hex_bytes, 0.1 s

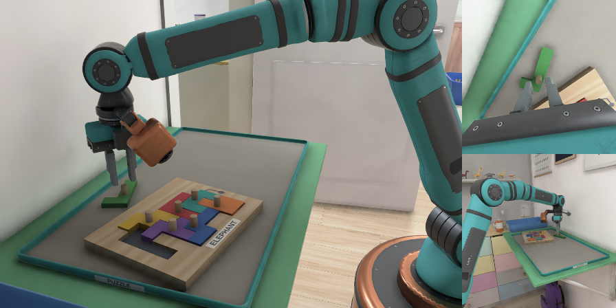R -222 360 717, 0 100 0, 85 0 53, 27. Camera 416, 0 40 92, 100 0 0

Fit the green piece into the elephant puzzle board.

800801851800800800C21
